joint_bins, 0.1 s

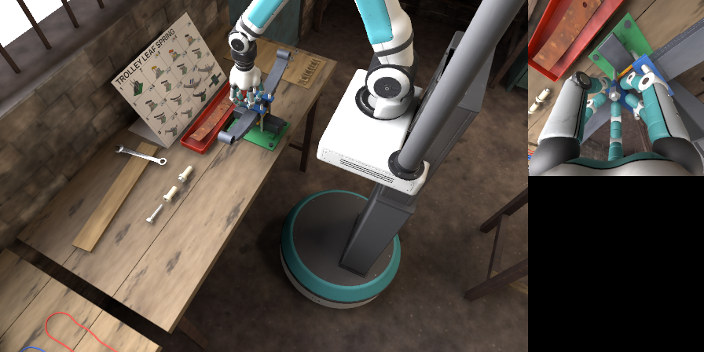R joints -5 23 125 0 33 -168, 484 35 1018, 0 0 -100, -99 13 0, 33, tips 0 -25 146, 23 -7 147, 14 20 146, -14 20 146, -23 -8 147. Torso joints 811. Base. Camera 34 795 1923, 24 -47 -85, -89 -45 0

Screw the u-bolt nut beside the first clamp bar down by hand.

128 128 128 128 128 128 53 128 128 128 128 128 128 128 128 128 128 128 128 128 128 128 128 128 128 128
